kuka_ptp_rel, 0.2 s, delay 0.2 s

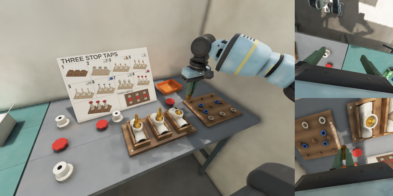R joints 129 57 -90 85 93 -96 29, 566 -394 920, 1 -1 -100, 1 100 -1, 11. L joints 140 64 -80 134 -65 103 -106, 349 260 995, 0 0 -100, 0 100 0, 110. Torso joints 332. Base. Camera 218 -32 1244, 73 -29 -62, -37 -93 0

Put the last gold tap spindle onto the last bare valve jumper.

R: PTP_REL {A1 1.63, A2 -1.59, A3 0.95, A4 5.37, A5 2.29, A6 -1.53, A7 6.78}
R: GRIP(0.0)
L: PTP_REL {A1 0.22, A2 -0.08, A3 0.13, A4 -0.11, A5 0.22, A6 0.15, A7 0.04}
SET_torso({t1 -1.5})
